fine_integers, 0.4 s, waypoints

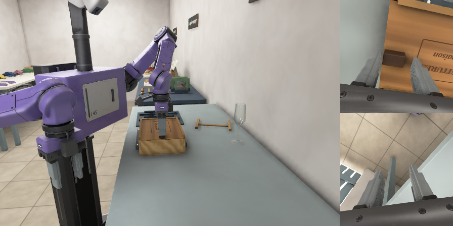R 320 -360 108, 0 0 -100, 24 97 0, 46. L 372 60 94, 0 0 -100, -52 85 0, 54. Base. Camera 773 -691 434, -42 86 -30, 90 43 -1
31995,-36031,10758,-3721,-31157,25,4591,37171,6024,9427,-8478,30221,-43,5385,0,0,0

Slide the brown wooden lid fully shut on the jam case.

31973,-36023,10764,-3726,-31163,27,4591,37226,6011,16182,-8489,30216,-41,5385,0,0,-2
